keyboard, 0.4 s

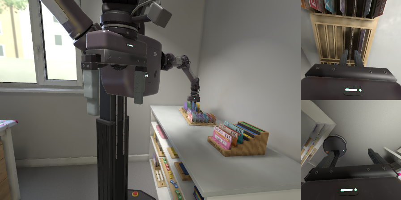R -58 63 286, 0 100 0, -55 0 -84, 110. L 427 337 1395, 0 100 0, -100 0 2, 20. Base. Camera 1198, 1 19 98, 100 -4 0

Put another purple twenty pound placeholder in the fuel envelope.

L> x20
